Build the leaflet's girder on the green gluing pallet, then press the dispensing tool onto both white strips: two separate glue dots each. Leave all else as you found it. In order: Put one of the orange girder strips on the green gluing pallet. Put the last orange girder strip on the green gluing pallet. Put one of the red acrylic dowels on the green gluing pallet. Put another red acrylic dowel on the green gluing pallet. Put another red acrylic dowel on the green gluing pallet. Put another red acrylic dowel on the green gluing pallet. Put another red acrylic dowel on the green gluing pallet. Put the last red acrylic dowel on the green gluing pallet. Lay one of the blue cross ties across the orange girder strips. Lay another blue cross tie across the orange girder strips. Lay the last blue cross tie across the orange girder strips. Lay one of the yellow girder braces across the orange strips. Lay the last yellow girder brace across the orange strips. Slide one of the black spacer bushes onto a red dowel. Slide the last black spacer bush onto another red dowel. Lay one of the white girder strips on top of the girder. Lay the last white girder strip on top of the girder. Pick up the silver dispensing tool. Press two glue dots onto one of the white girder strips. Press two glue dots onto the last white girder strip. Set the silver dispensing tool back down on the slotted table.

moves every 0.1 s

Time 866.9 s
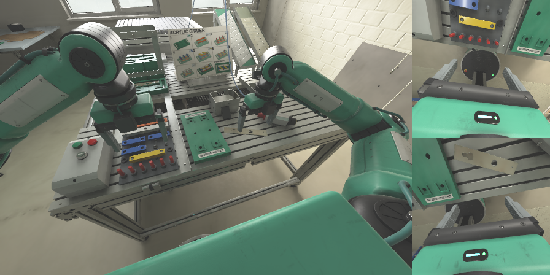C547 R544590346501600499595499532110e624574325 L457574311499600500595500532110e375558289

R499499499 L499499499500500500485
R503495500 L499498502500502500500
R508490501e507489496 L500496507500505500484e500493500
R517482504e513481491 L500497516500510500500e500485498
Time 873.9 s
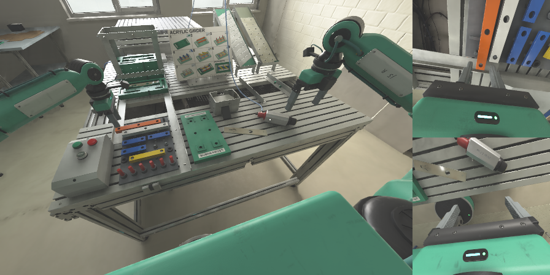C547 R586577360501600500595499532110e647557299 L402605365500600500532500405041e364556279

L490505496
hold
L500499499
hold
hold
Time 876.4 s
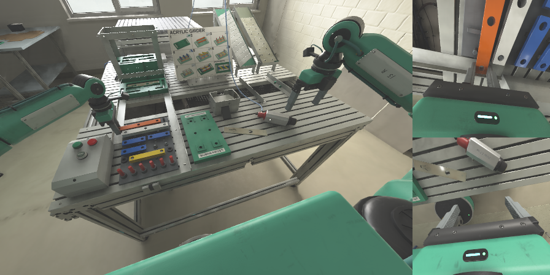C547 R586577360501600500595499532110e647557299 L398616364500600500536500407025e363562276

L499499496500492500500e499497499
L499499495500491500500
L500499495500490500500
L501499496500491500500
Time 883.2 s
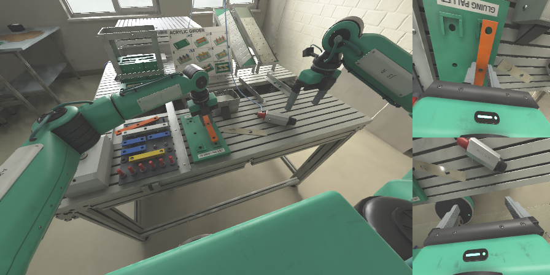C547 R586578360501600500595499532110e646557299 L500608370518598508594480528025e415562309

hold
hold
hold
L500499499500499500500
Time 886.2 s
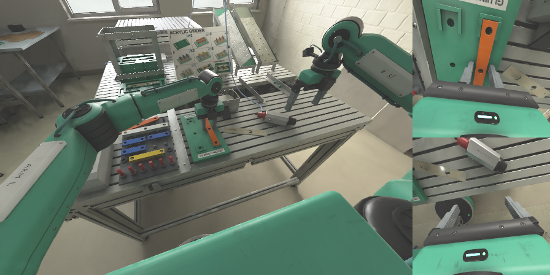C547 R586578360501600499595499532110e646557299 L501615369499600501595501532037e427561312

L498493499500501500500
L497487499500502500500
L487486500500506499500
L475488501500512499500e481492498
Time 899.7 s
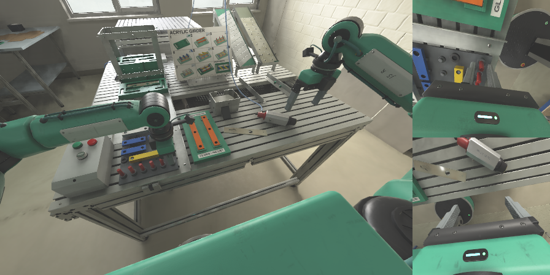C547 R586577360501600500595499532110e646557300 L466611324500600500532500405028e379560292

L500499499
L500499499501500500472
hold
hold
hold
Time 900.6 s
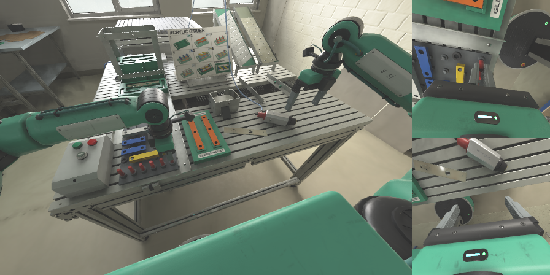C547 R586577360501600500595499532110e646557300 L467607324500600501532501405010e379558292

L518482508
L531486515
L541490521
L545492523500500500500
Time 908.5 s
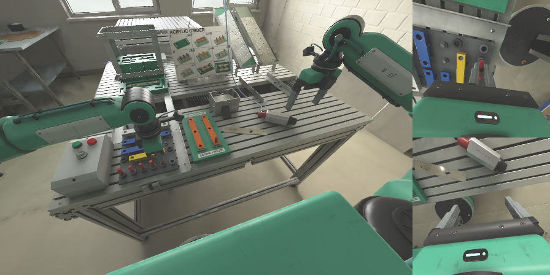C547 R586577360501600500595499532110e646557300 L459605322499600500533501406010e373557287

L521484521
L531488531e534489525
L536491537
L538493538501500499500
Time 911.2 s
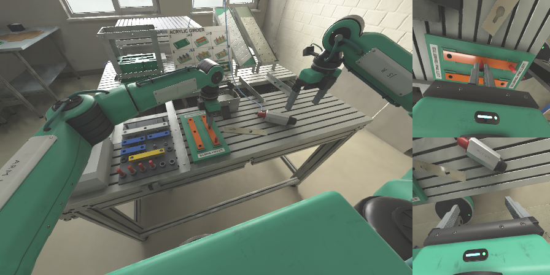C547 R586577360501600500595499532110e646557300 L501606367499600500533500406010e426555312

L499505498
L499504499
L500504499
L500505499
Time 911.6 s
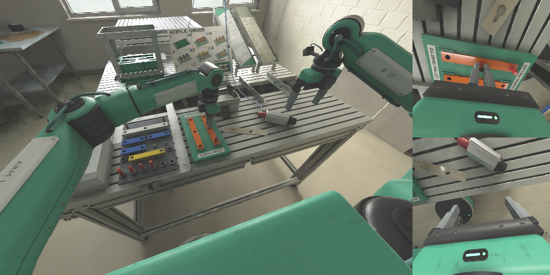C547 R586577360501600500595499532110e646557300 L501608367499600500533500406010e426556312

L499505499
L499504499
L499503499
hold
hold
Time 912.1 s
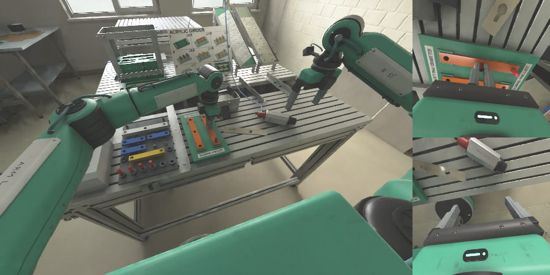C547 R586577360501600500595499532110e646557300 L501610367499600500533500406010e425557312

L499499499
hold
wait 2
L499499499500500500513
hold
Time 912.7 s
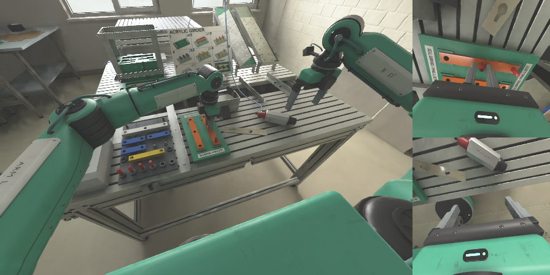C547 R586577360501600500595499532110e646557300 L501610367499600500533500406023e425557312

hold
hold
L500496498
L500489499
L498484497501500500505
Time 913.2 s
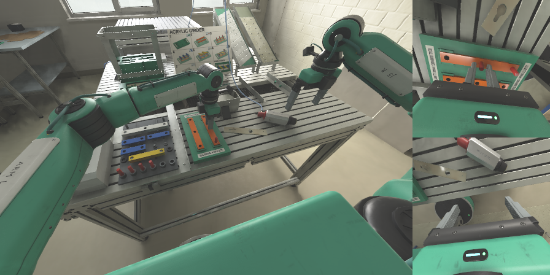C547 R586577360501600500595499532110e646557300 L501608367499600500533500406023e426557312

L494482493
L486483487
L476486478
L467489470
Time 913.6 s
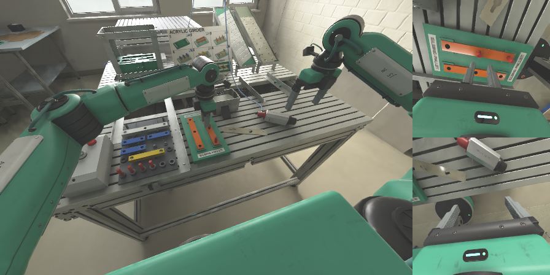C547 R586577360501600499595499532110e646557300 L495602362499600501533501406028e417554310

L463492465e455498488
L462494464e454498485
L461496464e456499483
L461497464
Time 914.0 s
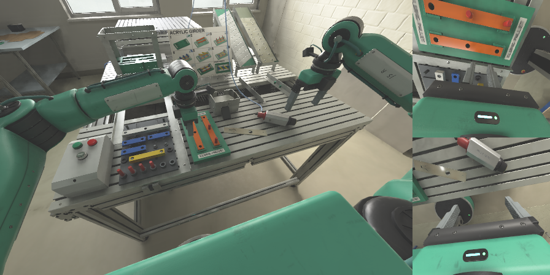C547 R586577360501600500595499532110e646557300 L482600349500600501533501406028e397554303

L461498464
L461498464
L461500463
L462502464499500500500
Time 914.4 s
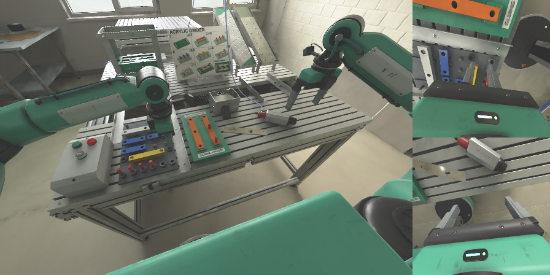C547 R586577360501600500595499532110e646557300 L464598332500600501533501406028e379554293

L464504466e464504471
L469505470e469504473
L477507478e479504480
L486507487
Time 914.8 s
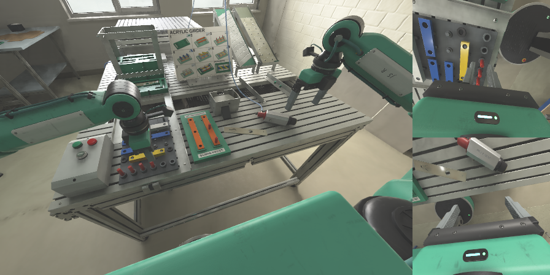C547 R586577360501600500595499532110e646557300 L451601320500600501533501406028e367556281

hold
hold
hold
hold
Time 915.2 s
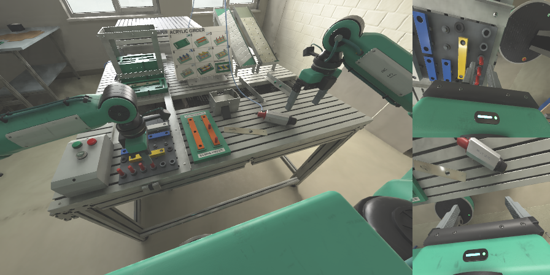C547 R586577360501600500595499532110e646557300 L450602319500600500533500406028e365557280

hold
hold
hold
L499508498
L499516498
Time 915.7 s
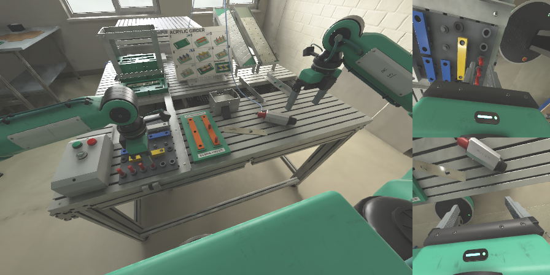C547 R586577360501600500595499532110e646557300 L450604318500600500533500406028e365557280

L499520499
L500517499
L500510499501500501500
hold
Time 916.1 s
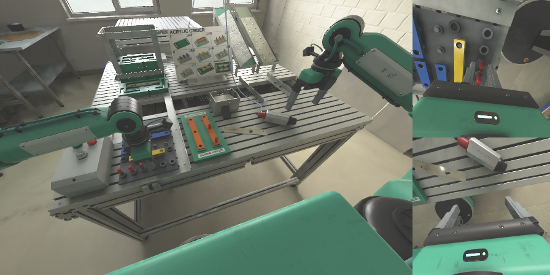C547 R586577360501600500595499532110e646557300 L450610318499600500533501406028e365561280

hold
hold
L499499499500500500472
hold
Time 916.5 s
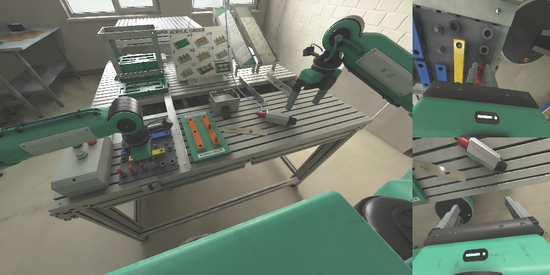C547 R586577360501600500595499532110e646557300 L450610318499600501533501406011e365561280

hold
hold
L499496499
L500488499
L501483501
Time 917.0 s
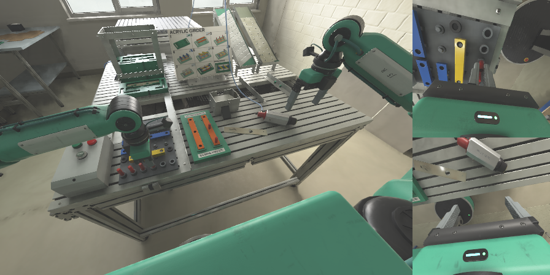C547 R586577360501600500595499532110e646557300 L450609318499600500533501406010e366560280

L504482505
L511483515
L519486527
L525490537500501499500e530493526
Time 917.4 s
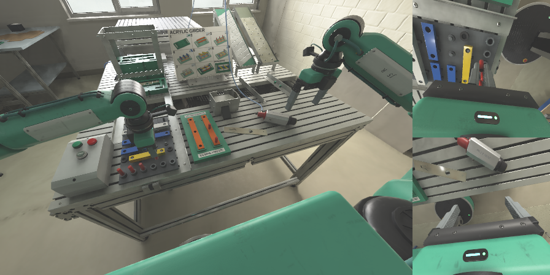C547 R586577360501600500595499532110e646557300 L455602325499600500533501406010e371557286

L528493542e535493528
L529494543
L529495543
L529497543
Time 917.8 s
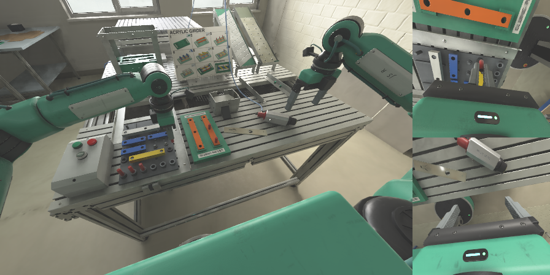C547 R586577360501600500595499532110e646557300 L467599344499600500532500405010e386554298

L529498543
L529498543501499499500
L529499544
L529500544e551494517
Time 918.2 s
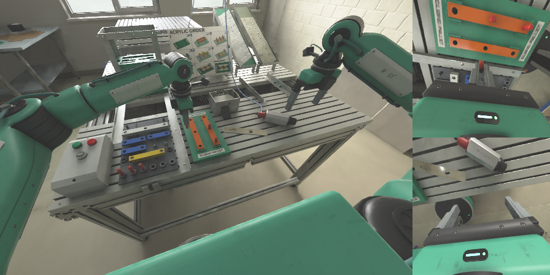C547 R586577360501600500595499532110e646557300 L479599363500600499533499406010e405554307

L530501544
L528501542
L526504539
L520507530501500499500
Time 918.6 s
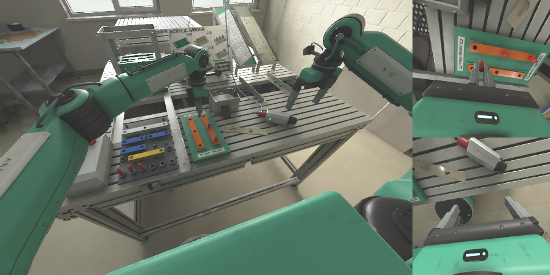C547 R586576360501600500595499532110e646557300 L491599382500600499533499406010e429552312

L512509518
L504508508
L500504502
hold
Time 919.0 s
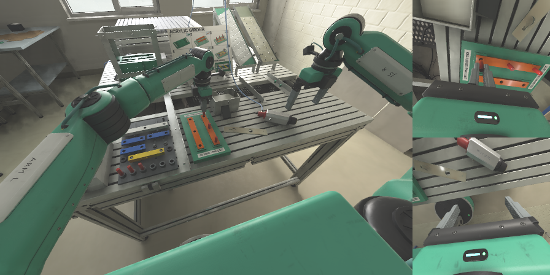C547 R586576360501600500595499532110e646557300 L494603387501600500533499406010e437553313

hold
hold
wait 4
L499501498501500502500
L499502498
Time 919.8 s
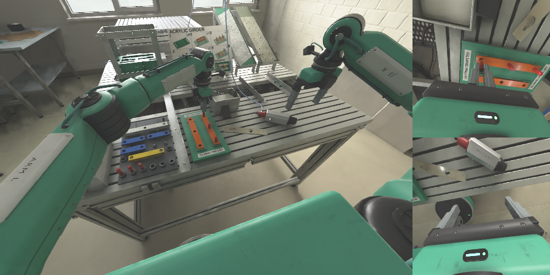C547 R586576360501600500595499532110e646557300 L494603387500600500533500406010e437553313

L500503498
L499504499
L499504499
L499504498
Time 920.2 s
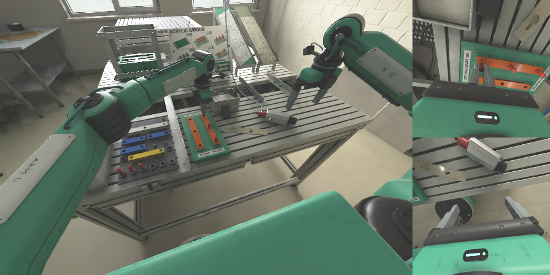C547 R586576360501600500595499532110e646557300 L494605387499600500533501406010e437554313

L500504498
L499504499
L499504499
L499504498
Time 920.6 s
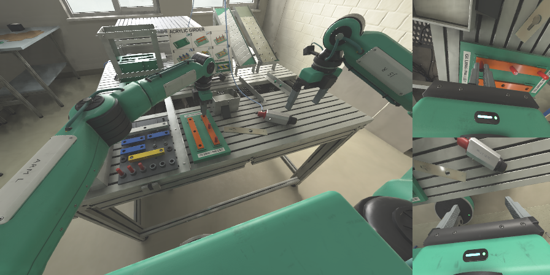C547 R586576360501600500595499532110e646557300 L494607387499600500533501406010e437555313

L499505499
L499505499
L499504499
L499503499
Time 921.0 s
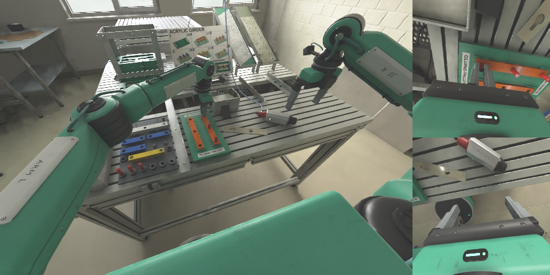C547 R586576360501600500595499532110e646557300 L494609387499600500533501406010e437557313

L499501499500500500500
hold
hold
L499499499
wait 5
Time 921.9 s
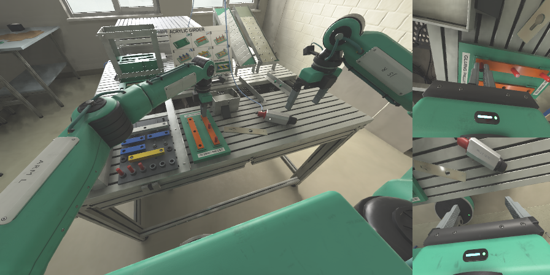C547 R586576360501600500595499532110e646557300 L494609387499600500533500406010e437557313

hold
hold
L499499498500500500513
hold
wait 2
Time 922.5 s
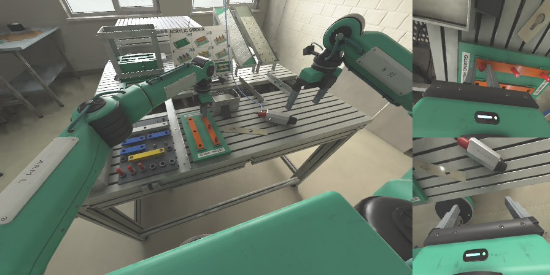C547 R586576360501600500595499532110e646557300 L494609387499600500533500406023e437557313

L500497499
L500490499
L499484497501500500505
L494482491
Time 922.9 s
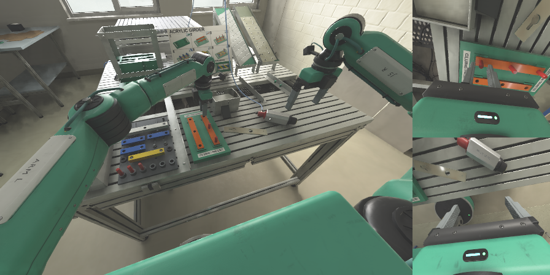C547 R586576360501600500595499532110e646557300 L494605386499600500533501406028e437555313

L487484484500500500500
L478487473
L471490462
L467492457e445500490
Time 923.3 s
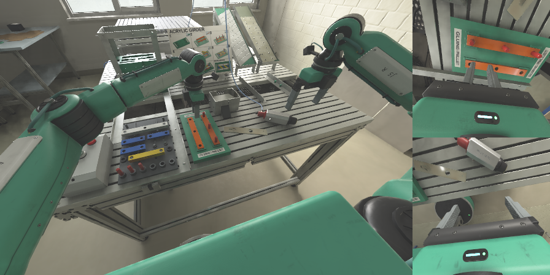C547 R586576360501600499595499532110e646557300 L484600374499600501533501406028e419554311

L466493455e446499486
L466495455e450501484
L466496455e453503482
L466498455e456504480
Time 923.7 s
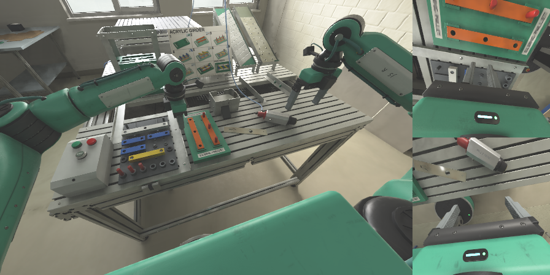C547 R586577360501600499595499532110e646557300 L471599355499600501533501406028e397555303

L466498455e456505477
L466499454e458505475
L466499455e458503472
L466501455
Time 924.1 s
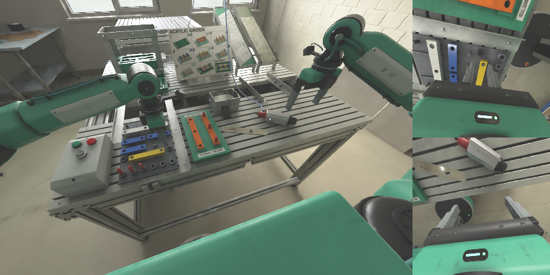C547 R586576360501600500595499532110e646557300 L457598336499600501533501406028e378556292

L466502455
L467503456499500499500
L470505461
L478507470
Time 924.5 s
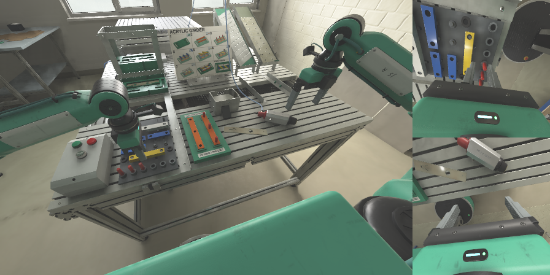C547 R586576360501600500595499532110e646557300 L445600321500600501533501406028e363558277

L486507481
L493504491
hold
hold
hold
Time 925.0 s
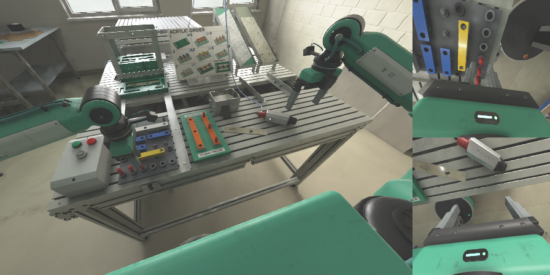C547 R586576360501600499595499532110e646557300 L442602316500600500533500406028e359559273

hold
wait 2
L499508499500500501500
L499516498
L500519498501500501500
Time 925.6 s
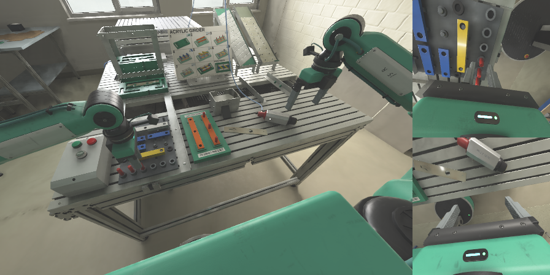C547 R586576360501600500595499532110e646557300 L442605316499600500533500406028e360561273

L500516499e499506499
L500509499e500502500
L499503499
hold
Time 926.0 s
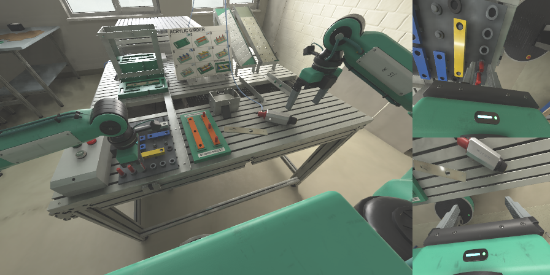C547 R586576360501600500595499532110e646557300 L442610316499600501533501406028e360562273

L499499499500500500472
hold
hold
hold
L500498499
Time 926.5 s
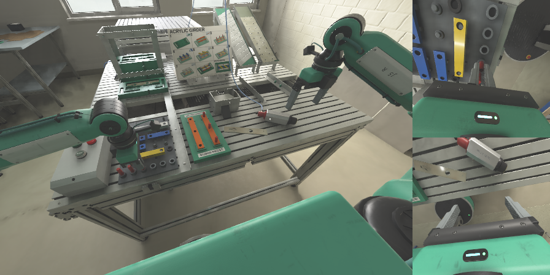C547 R586576360501600500595499532110e646557300 L442610316499600501533501406010e360562273

L500492499
L500485499
L504482501
L510481503
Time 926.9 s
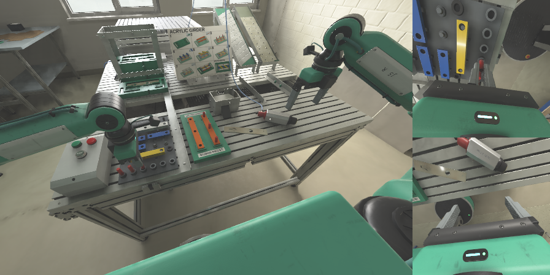C547 R586576360501600500595499532110e646557300 L443605316499600501533501406010e360560274

L522484510
L534487516
L542491520500501499500
L544493521
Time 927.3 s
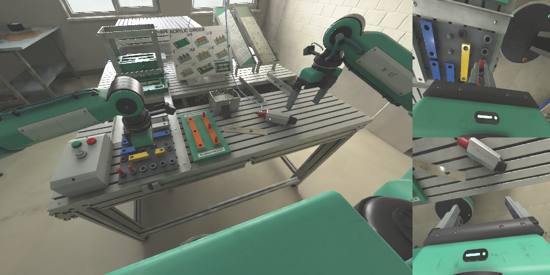C547 R586576360501600500595499532110e646557300 L456599323499600500532501405010e371557286

L545495521500500499500e541494532
L546497522e543493530
L546499522
L545501521
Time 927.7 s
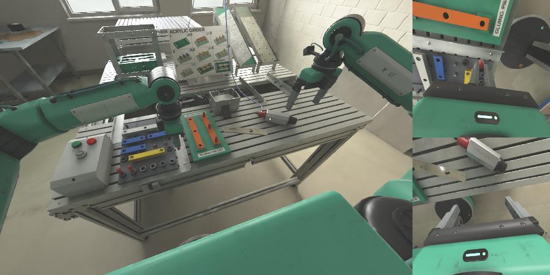C547 R586576360501600500595499532110e646557300 L475598333499600500532500405010e389555299

L541503520
L536505517
L524508511
L512510505
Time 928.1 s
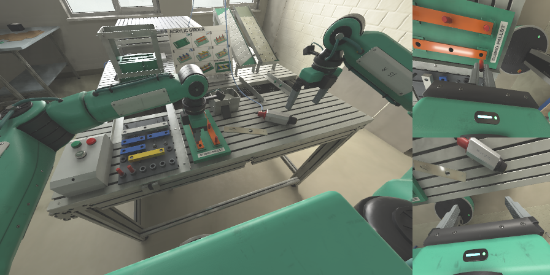C547 R586576360501600500595499532110e646557300 L490600340499600500532500405010e404556306

L503507501
L500502500
hold
hold
hold
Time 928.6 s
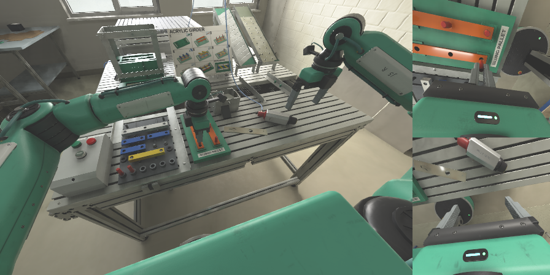C547 R586576360501600500595499532110e646557300 L492603341500600500532501405010e405557307

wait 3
L501500499
L501502499
L501504499
L500504499
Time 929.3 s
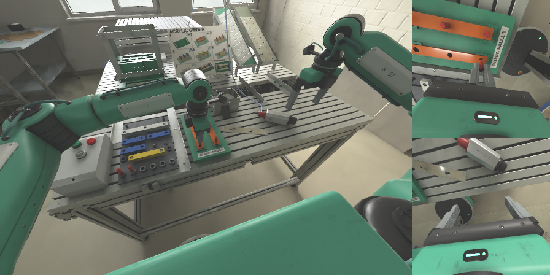C547 R586576360501600500595499532110e646557300 L492604341499600500532500405010e406557307

L499504499
L499504499
L500504499
L500504499
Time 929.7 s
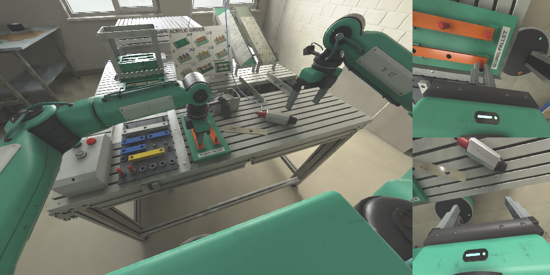C547 R586576360501600500595499532110e646557300 L492606341499600500532501405010e406559307

L499504499
L499504499
L499504498
L500504498
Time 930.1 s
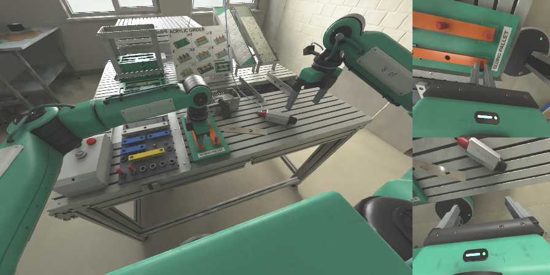C547 R586576360501600500595499532110e646557300 L492608341500600500532501405010e405560307

L500504499
L499503499
L499501499
hold
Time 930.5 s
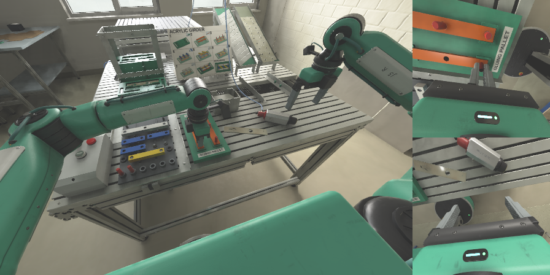C547 R586576360501600500595499532110e646557300 L492609341500600500532501405010e405561307

hold
hold
L500500499500500500513
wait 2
L499499499
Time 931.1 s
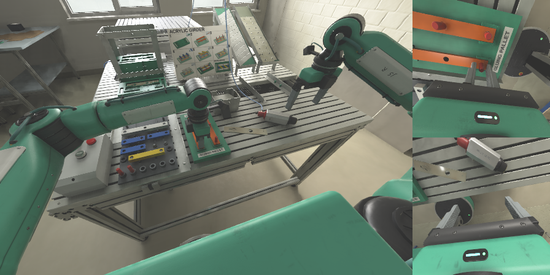C547 R586576360501600499595499532110e646557300 L492610341500600500532500405023e406561307

L499497499
L499490499
L498483498500500500505
L492480495e493487498
